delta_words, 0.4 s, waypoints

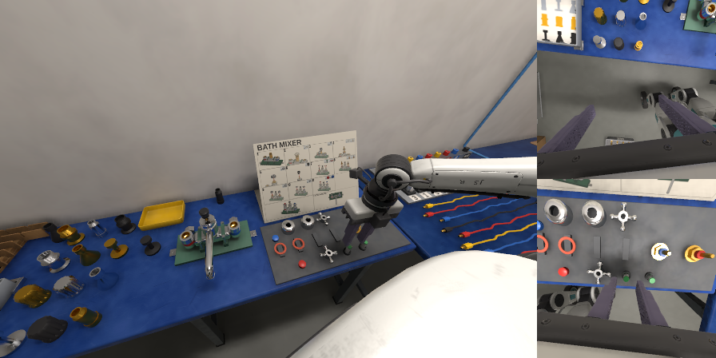R 260 491 298, 0 100 0, 98 0 18, 38. L -436 265 -48, 0 100 0, 87 0 50, 128. Base. Head -30 40. Camera 576, 0 64 77, 100 0 0

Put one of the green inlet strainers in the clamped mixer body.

R left 1 down 36 L right 0 E501500
